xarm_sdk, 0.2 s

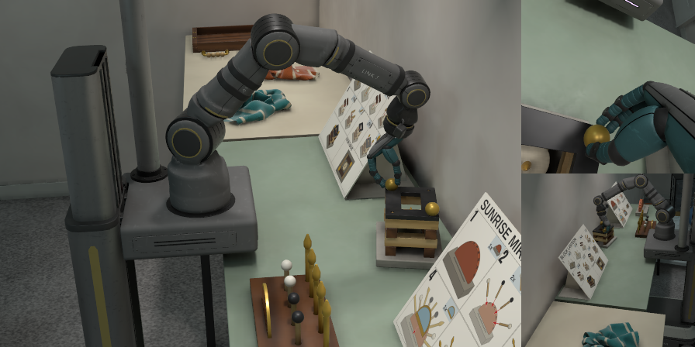R 475 5 138, 27 -22 -94, -72 60 -35, 22, tips 12 21 105, 18 54 106, 3 57 106. Base. Camera 100 -1430 836, 6 91 -42, 100 -8 -3
arm.set_servo_cartesian([475.3, 4.6, 137.8, -159.7, 0.1, -129.8])
arm.set_gripper_position(228)
arm.move_thumb(12.1, 21.3, 105.3)
arm.move_index(18.2, 54.1, 105.9)
arm.move_middle(3.4, 57.0, 106.1)
base.move(0.0, 0.0, 0.0)

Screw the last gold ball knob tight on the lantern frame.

arm.set_servo_cartesian([476.3, 3.3, 135.5, -159.7, 0.1, -129.9])
arm.set_gripper_position(46)
arm.move_thumb(14.2, 40.3, 99.3)
arm.move_index(17.2, 42.1, 101.9)
arm.move_middle(3.4, 51.0, 103.1)
